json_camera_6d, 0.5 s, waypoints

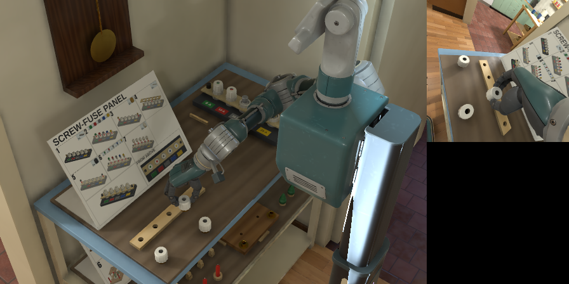R -81 162 1604, 0 74 68, -99 7 -7, 27, tips 15 26 124, 23 69 125, 6 67 125, -10 42 56, -22 42 51. Base. Camera 1309, 0 -74 -67
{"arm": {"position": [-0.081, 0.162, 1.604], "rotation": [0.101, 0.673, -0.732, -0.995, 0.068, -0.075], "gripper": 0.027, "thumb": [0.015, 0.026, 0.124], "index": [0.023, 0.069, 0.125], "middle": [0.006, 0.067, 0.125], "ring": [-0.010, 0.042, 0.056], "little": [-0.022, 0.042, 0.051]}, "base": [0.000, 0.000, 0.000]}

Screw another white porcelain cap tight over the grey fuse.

{"arm": {"position": [-0.009, 0.018, 1.728], "rotation": [0.533, 0.567, -0.628, -0.846, 0.360, -0.393], "gripper": 0.012, "thumb": [0.016, 0.042, 0.119], "index": [0.022, 0.059, 0.123], "middle": [0.006, 0.059, 0.122], "ring": [-0.010, 0.043, 0.056], "little": [-0.021, 0.042, 0.050]}, "base": [0.000, 0.000, 0.000]}
